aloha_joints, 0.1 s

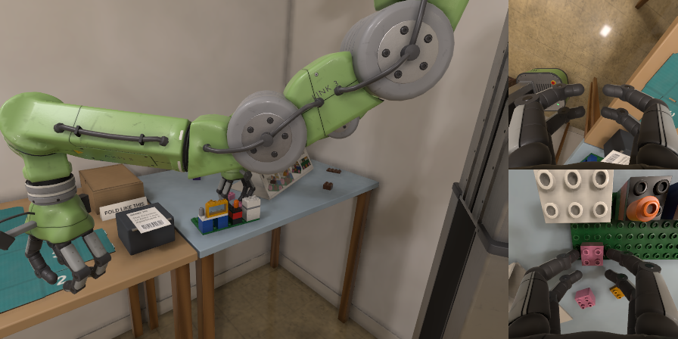R joints -1 12 9 65 146 104 94, 512 -192 27, -1 -2 -100, 58 81 -2, 39, tips 19 -28 146, 18 28 147, -18 26 147, -18 -26 147. L joints 20 15 29 52 140 118 -62, 541 366 123, -1 0 -100, 100 -4 -1, 23, tips 19 19 130, 18 -20 130, -18 -19 131, -18 19 131. Torso joints 839. Base. Camera 126 629 467, 35 -88 -34, -92 -38 3
[0.350, 0.257, 0.498, 0.903, 2.451, 2.051, -1.076, 0.18, 0.019, 0.019, 0.130, 0.018, -0.020, 0.130, -0.018, -0.019, 0.131, -0.018, 0.019, 0.131, -0.024, 0.213, 0.154, 1.133, 2.550, 1.819, 1.647, 0.31, 0.019, -0.028, 0.146, 0.018, 0.028, 0.147, -0.018, 0.026, 0.147, -0.018, -0.026, 0.147, 0.839, 0.000, 0.000, 0.000]

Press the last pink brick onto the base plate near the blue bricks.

[0.350, 0.257, 0.498, 0.903, 2.451, 2.050, -1.075, 0.18, 0.019, 0.019, 0.130, 0.018, -0.019, 0.130, -0.018, -0.019, 0.130, -0.018, 0.019, 0.130, -0.023, 0.204, 0.165, 1.146, 2.541, 1.840, 1.637, 0.30, 0.019, -0.027, 0.146, 0.018, 0.027, 0.146, -0.018, 0.026, 0.147, -0.018, -0.026, 0.147, 0.839, 0.000, 0.000, 0.000]
